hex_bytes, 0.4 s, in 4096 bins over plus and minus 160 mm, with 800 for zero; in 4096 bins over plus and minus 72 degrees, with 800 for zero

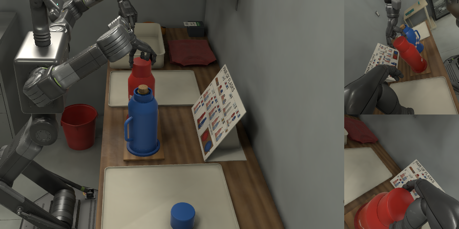R -105 855 1642, 0 100 -1, 91 0 42, 81, tips 14 1 125, 23 96 125, 6 96 125, -10 43 56, -22 42 51. L -200 811 1922, 0 100 0, -51 0 86, 76, tips 15 -1 124, 24 -92 125, 7 -93 125, -10 -40 65, -21 -39 60. Base. Camera 1181, 2 57 82, 100 -4 0

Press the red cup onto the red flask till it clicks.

80E8277F17F97F78B55138008008008008008008008008008008008008008008007FB7FC80180080080034F800800800800800800800800800800800800800800800800800800
